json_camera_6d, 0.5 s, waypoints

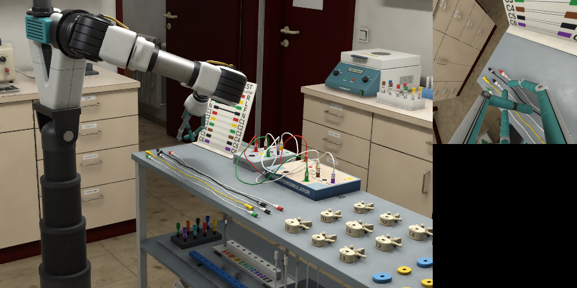R -123 -29 2451, -34 65 68, 49 74 -47, 40, tips 0 53 154, 12 6 200, -11 7 199. Base. Camera 763, 2 -96 -28
{"arm": {"position": [-0.123, -0.029, 2.451], "rotation": [0.806, -0.171, 0.567, 0.485, 0.740, -0.466], "gripper": 0.040, "thumb": [0.000, 0.053, 0.154], "index": [0.012, 0.006, 0.200], "middle": [-0.011, 0.007, 0.199]}, "base": [0.000, 0.000, 0.000]}

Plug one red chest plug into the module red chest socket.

{"arm": {"position": [-0.157, 0.034, 2.519], "rotation": [0.848, -0.139, 0.511, 0.408, 0.787, -0.463], "gripper": 0.040, "thumb": [0.000, 0.053, 0.154], "index": [0.012, 0.006, 0.199], "middle": [-0.011, 0.007, 0.199]}, "base": [0.000, 0.000, 0.000]}
